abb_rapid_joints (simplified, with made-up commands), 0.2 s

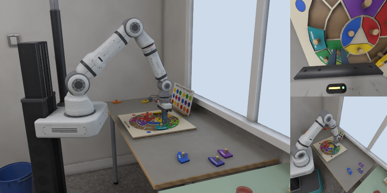R joints -24 43 113 0 24 1, 504 193 32, -1 0 -100, -39 92 0, 13. Torso joints 483. Base. Camera 482 -1238 575, -6 96 -26, 100 6 -2
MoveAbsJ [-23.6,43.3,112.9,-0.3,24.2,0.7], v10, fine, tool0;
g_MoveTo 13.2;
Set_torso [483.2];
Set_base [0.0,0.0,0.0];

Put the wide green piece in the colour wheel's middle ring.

MoveAbsJ [-23.6,43.3,112.9,-0.3,24.1,0.7], v10, fine, tool0;
g_MoveTo 30.2;
